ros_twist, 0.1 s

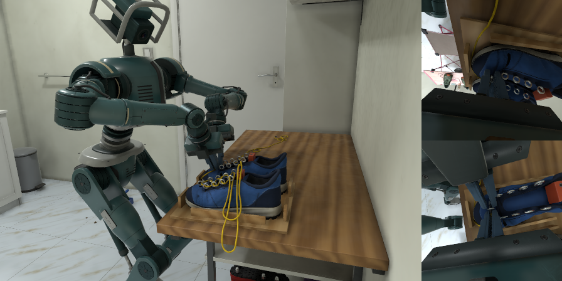R 415 -126 85, 10 50 -86, 98 10 17, 4. L 411 -92 82, 21 -46 -86, 98 10 18, 10. Base. Camera 803 -1015 435, -39 88 -27, 92 40 -3

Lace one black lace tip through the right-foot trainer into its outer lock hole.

right_twist: {linear: {x: 0.000, y: 0.000, z: 0.000}, angular: {x: 0.00, y: 0.00, z: 0.00}}
right_gripper: {position: 0.000}
left_twist: {linear: {x: 0.005, y: 0.004, z: 0.004}, angular: {x: 0.00, y: 0.00, z: 0.00}}
left_gripper: {position: 0.000}
cmd_vel: {linear: {x: 0.000, y: 0.000}, angular: {z: 0.00}}
